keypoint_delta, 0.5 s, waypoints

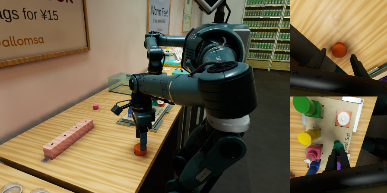R 50 336 849, 2 100 0, 100 -2 -2, 9. L -11 381 555, 0 100 -1, -22 1 98, 67. Base. Camera 1283, 0 36 93, 100 -1 0

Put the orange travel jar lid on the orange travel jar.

R499510500505501499496501499 L500504500 B500500500
